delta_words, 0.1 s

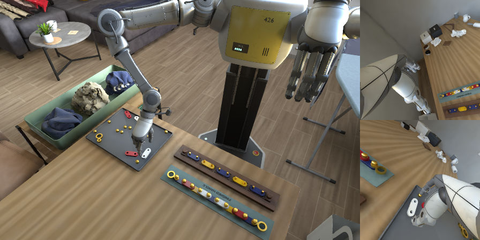R -163 805 632, 0 100 0, -48 0 -88, 45, tips 12 8 134, 16 93 135, 6 47 80, -10 43 71. L 252 281 411, 0 100 0, 37 0 93, 104, tips 9 10 133, 25 -112 135, 6 -113 135, -11 -113 131. Base. Camera 863, -1 71 71, 100 1 0

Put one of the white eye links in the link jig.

R near 1 tipaway 0 open 1t500500500i500500500m500500499r500500500 L right 0 tipaway 0 B500500500
